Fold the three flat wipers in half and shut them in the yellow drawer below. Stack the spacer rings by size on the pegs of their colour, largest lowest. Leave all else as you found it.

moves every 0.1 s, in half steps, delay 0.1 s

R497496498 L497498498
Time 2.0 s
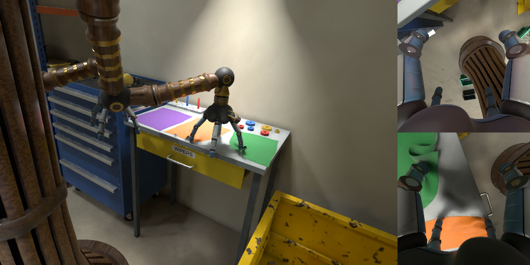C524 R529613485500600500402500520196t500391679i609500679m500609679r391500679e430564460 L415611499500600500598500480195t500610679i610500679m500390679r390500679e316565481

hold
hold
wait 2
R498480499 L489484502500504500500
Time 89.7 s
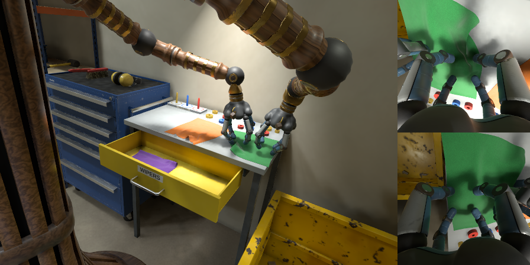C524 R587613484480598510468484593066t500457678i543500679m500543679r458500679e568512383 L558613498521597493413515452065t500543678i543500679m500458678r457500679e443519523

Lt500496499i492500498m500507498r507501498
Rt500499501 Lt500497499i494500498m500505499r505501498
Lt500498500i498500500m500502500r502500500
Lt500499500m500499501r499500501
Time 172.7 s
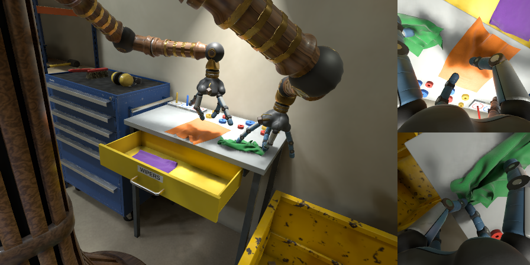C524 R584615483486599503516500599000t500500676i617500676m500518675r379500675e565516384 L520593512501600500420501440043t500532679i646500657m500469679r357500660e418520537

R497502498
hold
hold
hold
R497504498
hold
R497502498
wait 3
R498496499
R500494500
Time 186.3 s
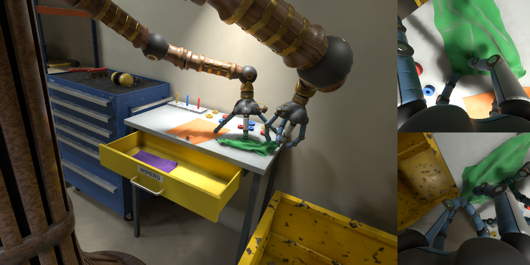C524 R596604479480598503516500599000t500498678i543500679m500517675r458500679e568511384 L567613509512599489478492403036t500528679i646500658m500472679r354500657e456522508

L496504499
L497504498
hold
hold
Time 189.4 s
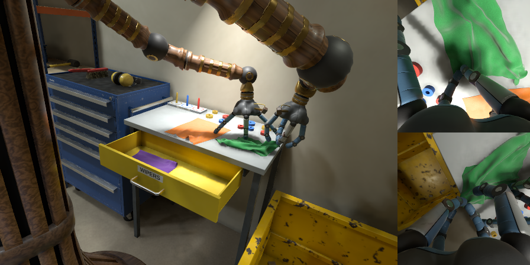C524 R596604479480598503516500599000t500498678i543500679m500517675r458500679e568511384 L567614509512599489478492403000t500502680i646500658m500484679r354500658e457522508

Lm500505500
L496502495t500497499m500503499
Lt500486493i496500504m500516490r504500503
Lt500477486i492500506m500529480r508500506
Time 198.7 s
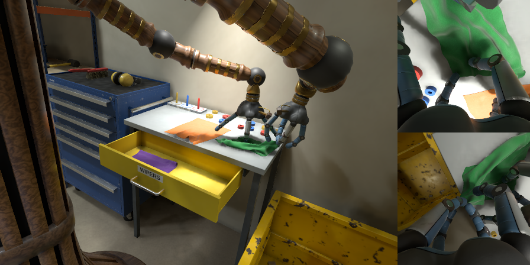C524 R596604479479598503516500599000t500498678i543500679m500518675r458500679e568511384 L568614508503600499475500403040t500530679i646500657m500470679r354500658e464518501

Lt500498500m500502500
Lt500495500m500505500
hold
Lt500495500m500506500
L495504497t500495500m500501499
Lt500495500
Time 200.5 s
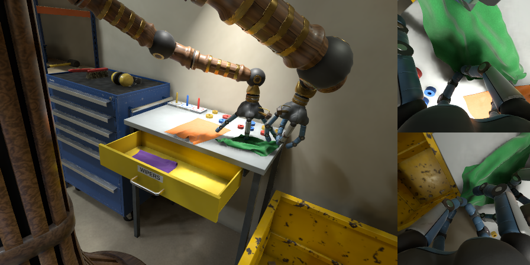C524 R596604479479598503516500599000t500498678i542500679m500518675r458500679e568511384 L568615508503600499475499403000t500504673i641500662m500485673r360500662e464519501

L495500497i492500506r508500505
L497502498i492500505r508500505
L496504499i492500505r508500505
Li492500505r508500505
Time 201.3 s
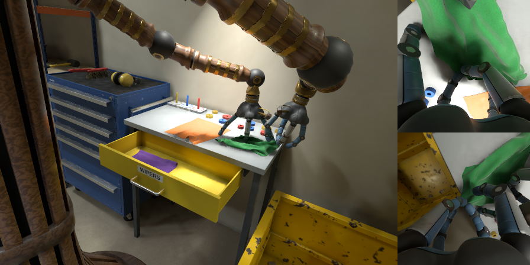C524 R596604479479598503516500599000t500498678i542500679m500518675r458500679e568511384 L568616508503600498475499403000t500504673i622500675m500485673r375500672e464519501

Li498500501
Lr506500503
hold
Li499500500
hold
Li499500500
Li497500501
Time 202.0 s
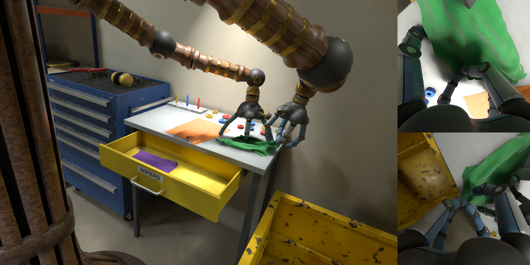C524 R596604479479598503516500599000t500498678i542500679m500518675r458500679e568511384 L568616508502600498475499403000t500504673i616500677m500485673r377500673e465518501

hold
hold
hold
hold
hold
L497500498
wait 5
L497494498
L497490498
L495486497r505501503
L493480496r504500502
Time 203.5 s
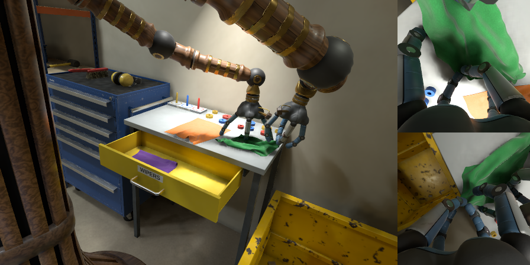C524 R596604479479598503516500599000t500498678i542500679m500518675r458500679e568511384 L568615508502600499475499403000t500504673i615500677m500485673r381500675e464519501

L489474495
L487472494
L485474490
L483474489
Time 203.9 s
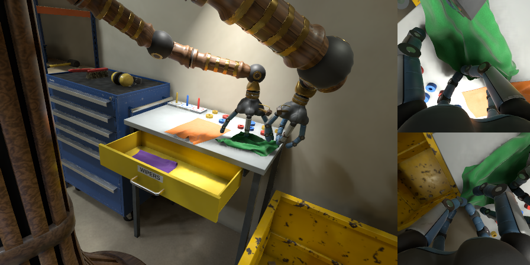C524 R596604479479598503516500599000t500498678i543500679m500518675r458500679e568511384 L567610506502600500475500403000t500504673i615500677m500485673r384500677e462519504

L484478492
L488482492
L492488495
hold
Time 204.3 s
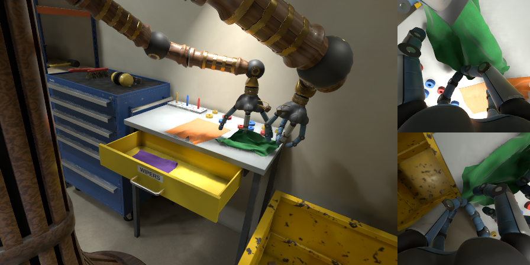C524 R596604479480598503516500599000t500498678i543500679m500518675r458500679e568511384 L564606505502600500475500403000t500504673i615500677m500485673r384500677e458520507

hold
hold
hold
hold
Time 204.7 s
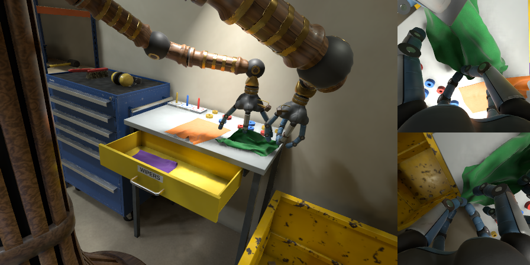C524 R596604479480598503516500599000t500498678i543500679m500518675r458500679e568511384 L564605504502600500475500403000t500504673i615500677m500485673r384500677e458520507

hold
Li498500500r504500501
Li485500506r515500506
Li485500505r515500505
Li485500505r515500505
Li485500504r515500504
Li484500503r516500503
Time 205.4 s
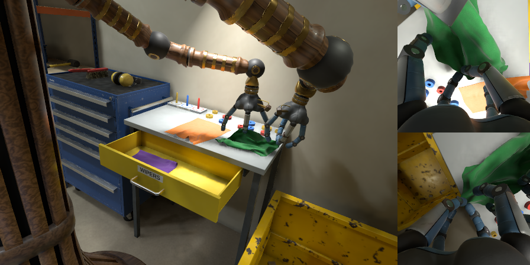C524 R596604479480598503516500599000t500498678i543500679m500518675r458500679e568511384 L564605504502600500475500403000t500504673i600500682m500485673r400500682e458520507

Li484500503r516500503
Li484500502r516500502
Li484500501r516500501
Li484500501r516500501
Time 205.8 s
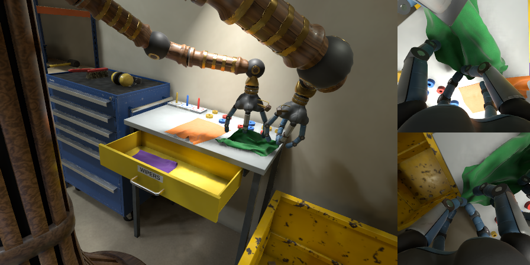C524 R596604479480598503516500599000t500498678i543500679m500518675r458500679e568511384 L564605504502600500475500403000t500504674i581500686m500485673r419500686e458520507

Li484500500r516500500
Li485500499m500520487r516500499
Li489500499r512500499
Li492500498r509500498
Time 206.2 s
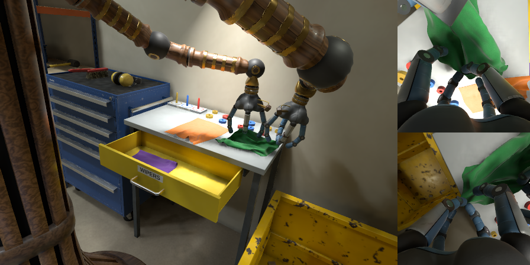C524 R596604479480598503516500599000t500498678i543500679m500518675r458500679e568511384 L564605504502600500475500403000t500505674i562500686m500487672r439500686e458520507

R494492498501500498500 L496492499i494500498r506500498
R492484497502500497500 L491484499502500497500i495500498r505500498
R489472498503500495500 L485474497504500493500i495500498r505500498
R485462497504500493500 L482464495504500493500i495500498r505500498e477502523
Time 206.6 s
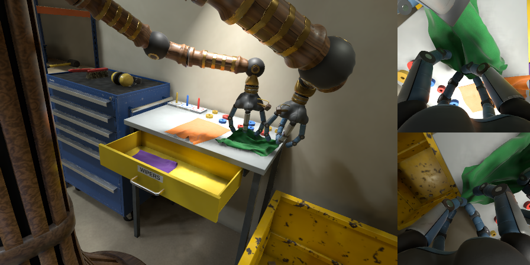C524 R596603479481598504516499599000t500498678i543500679m500518675r458500679e569510382 L564604504503600500475501403000t500505675i552500684m500486672r449500684e457521509

R482458498507500493500 L482458495505500492500i495500498r505500498e479498525
R485458497507500493500 L482458495505500492500i495500498r504500498
R487456498507500493500 L482460495504500493500i496500498r504500498
R486458500505500492500 L481460497504500493500i496500497r503500498
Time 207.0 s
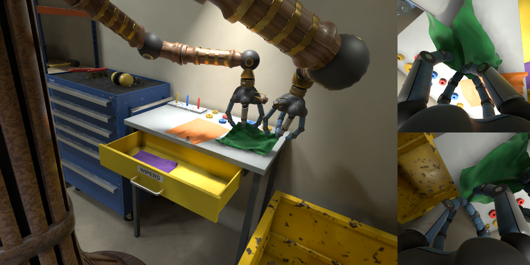C524 R593594479486599508516494599000t500498678i543500679m500518675r458500679e571509374 L561595503510599505476507403000t500505675i547500682m500486672r454500681e450522515

R486458500505502492500e508486484 L482460498504500491500
R486458503507500493500e508484484 L483458501505500492500
R488458504507500493500 L484458502506500494500
R488458504506500494500 L489458502506500494500
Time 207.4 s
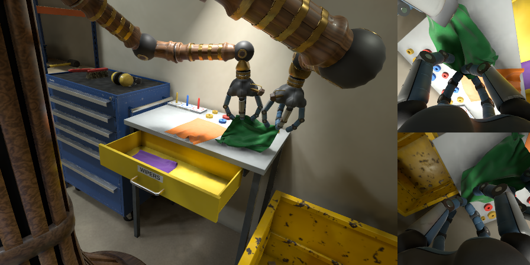C524 R591585479493599513516488598000t500498677i543500679m500518675r458500679e573506368 L557587503516598508476512404000t500504674i542500679m500486673r457500679e444523519

R489458505507500497500 L488458504506500494500e495486516
R491458506507500497500 L488458507508500496500
R492458509508500496500 L489458510507500497500
R491458511508500496500 L491458511507500497500
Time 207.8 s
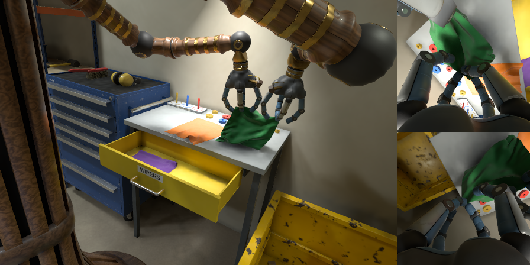C524 R590576481497598518515482597000t500498677i543500679m500518676r458500679e573504364 L556577504520597514477518404000t500504674i542500679m500485673r457500679e441522523

R491460511507500497500 L491456511508500496500
R492458509508500496500e506484502 L490458508508500496500
R492458509506500494500 L490458508508500496500
R492458509508500496500 L491458511508500496500e500480514
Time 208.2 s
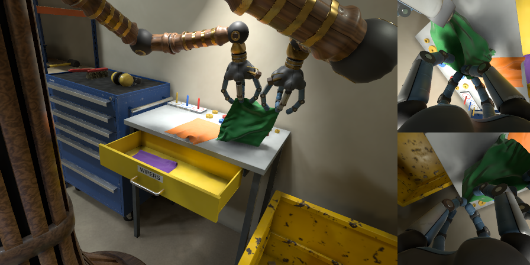C524 R588568483500597524515476596000t500498677i543500679m500518676r458500679e574502362 L554568507523595519477524406000t500504674i542500679m500485673r457500679e440519525

R492458512508500496500 L491458511508500496500e499478516
R493458510508500496500 L491458511508500496500
R491458511507498497500 L492458509505500496500
R492458509507500497500 L491456511505500496500
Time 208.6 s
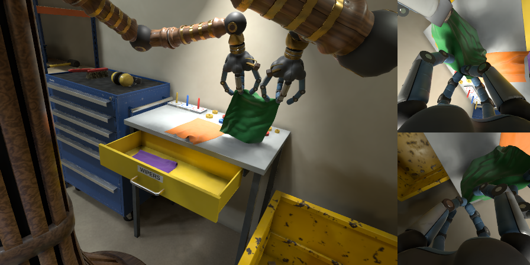C524 R588559486504596529514471595000t500498677i543500679m500518676r458500679e575499361 L553559509527593524478530407000t500504674i542500679m500485673r457500679e439516528

R492464509505500496500 L492462509507500497500
R493472507505500496500 L493472507507500497500
R495482504 L493484503
L494492501
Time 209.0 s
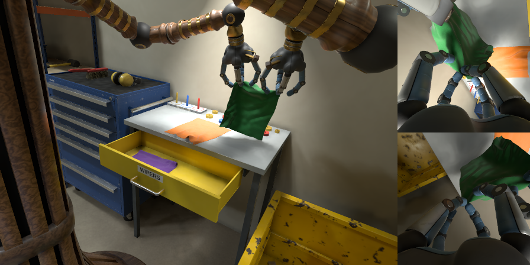C524 R587551488506594533513466593000t500498677i543500679m500518676r458500679e576497360 L552551511529591528479535409000t500504674i542500679m500485673r457500679e438513530

hold
hold
hold
hold
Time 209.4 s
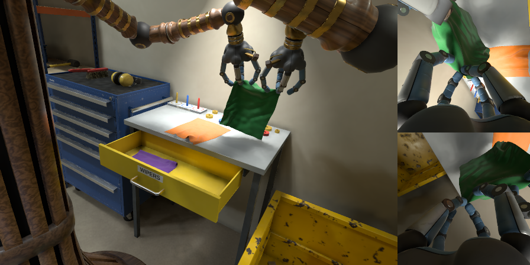C524 R587551488506594534513466593000t500498677i543500679m500518676r458500679e576497360 L552551511530591528479535409000t500504674i542500679m500485673r457500679e438513531

hold
hold
hold
hold
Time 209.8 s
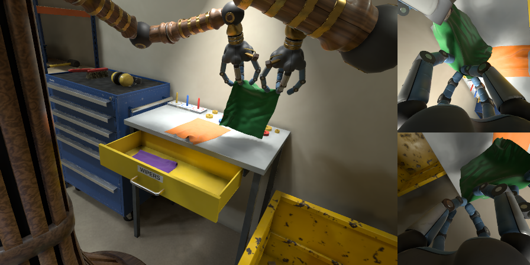C524 R587551488506594534513466593000t500498677i543500679m500518676r458500679e576497360 L552551511529591528479535409000t500504674i542500679m500485673r457500679e438513531

hold
hold
hold
hold
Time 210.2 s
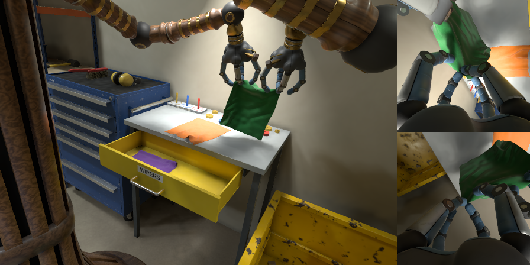C524 R587551488506594534513466593000t500498677i543500679m500518676r458500679e576497360 L552551511529591528479535409000t500504674i542500679m500485673r457500679e438513531

hold
hold
hold
hold
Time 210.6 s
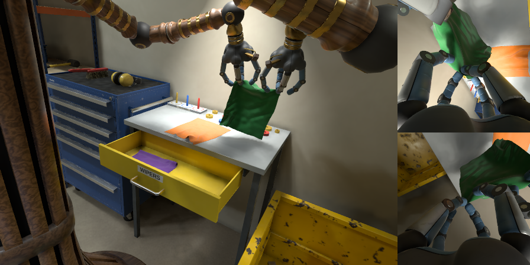C524 R587551488506594534513466593000t500498677i543500679m500518676r458500679e576497360 L552551511529591528479535409000t500504674i542500679m500485673r457500679e438513531

hold
hold
hold
hold
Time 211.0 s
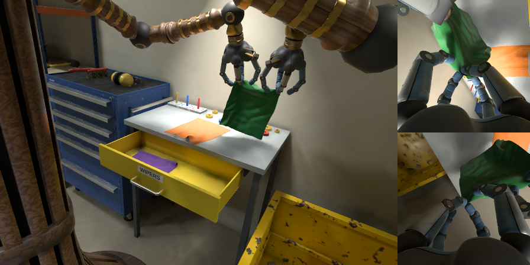C524 R587551488506594534513466593000t500498677i543500679m500518676r458500679e576497360 L552551511529591528479535409000t500504674i542500679m500485673r457500679e438513531

hold
hold
hold
hold
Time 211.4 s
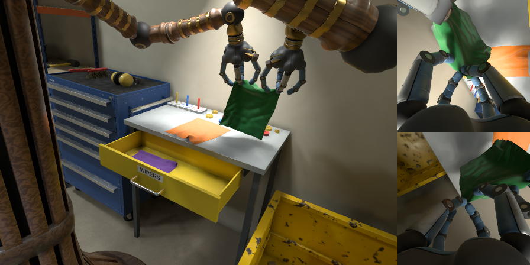C524 R587551488506594534513466593000t500498677i543500679m500518676r458500679e576497360 L552551511529591528479535409000t500504674i542500679m500485673r457500679e438513531

hold
R500498507501500498500 L501500506501500498500
R506498516 L506504513e503492502
R512500525501500498500 L510508521
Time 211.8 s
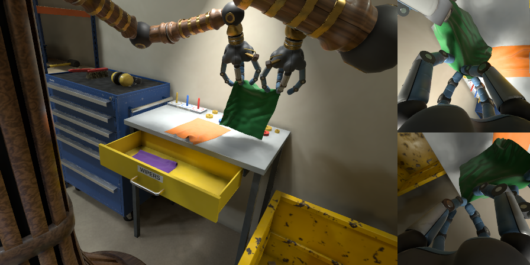C524 R587551489506594534513465593000t500498677i543500679m500518676r458500679e576497361 L552551512530591529479536409000t500504674i542500679m500485673r457500679e438513531

R516500530e502492533 L514508526501500498500
R517500533504500498500e502492533 L516510527
R517500533 L516508527502500497500
R518500531 L515508529
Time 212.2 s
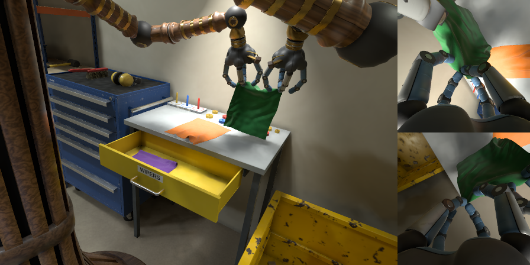C524 R592551496507593535512464593000t500498677i543500679m500518676r458500679e576496366 L556553518530591529480536409000t500504674i542500679m500485673r457500679e439512531

R516500530502500497500 L516508527504500498500
R517500533 L515508529
R517500533504500498500 L516510527e507490500
R517500533 L516510527501500498500
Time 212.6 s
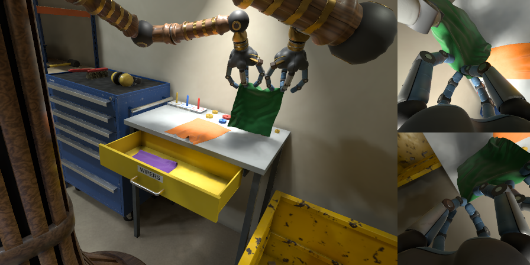C524 R596552503508593536512463592000t500498677i543500679m500518676r458500679e576495373 L561556524531590531480538410000t500504674i542500679m500485673r457500679e440511531

R516500530502500497500 L516508527502500497500
R514504526502500497500 L514508526
R510508521 L512510525
R502514508500500500500e496502521 L508514517
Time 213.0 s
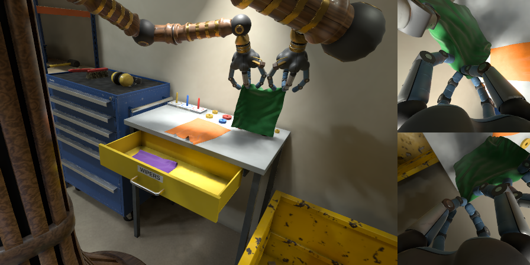C524 R600553509509592538511462592000t500498677i543500679m500518676r458500679e575495379 L565558530532589532480539410000t500504674i542500679m500485673r457500679e441510530

R495522497496502502500e495504511 L503518509
R489526488496502502500e496508509 L497522498499502502500
R485528483495500504500 L489526491496502502500
R484528477495500504500 L485526486494500501500
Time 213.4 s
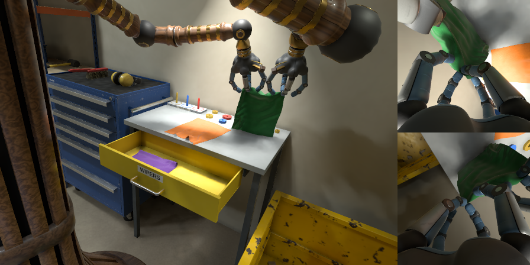C524 R600558508507593535512464592000t500498677i543500679m500518676r458500679e575496380 L566563531531590531479538410000t500504674i542500679m500485673r457500679e442511529

R482528476494500501500 L485526483494500501500
R482524476494500501500 L484524480495500504500e502508494
R482522476495500504500 L484524477495500504500e503506495
R482524476495500504500 L485522478496500502500
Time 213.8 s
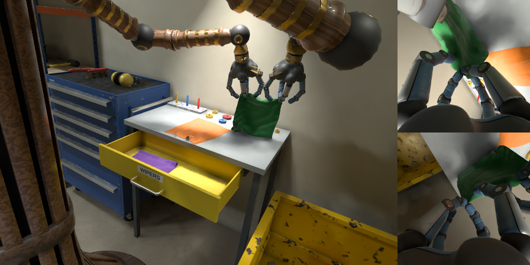C524 R597564504506595532513467594000t500498677i543500679m500518676r458500679e574499378 L563569528530591528479534409000t500504674i542500679m500485673r457500679e440514528

R480526475496500502500 L483522479495500504500
R480524475496500502500 L483520479495500504500
R482524476493500503500 L484520477493500503500
R482524476493498503500e497506498 L482522476
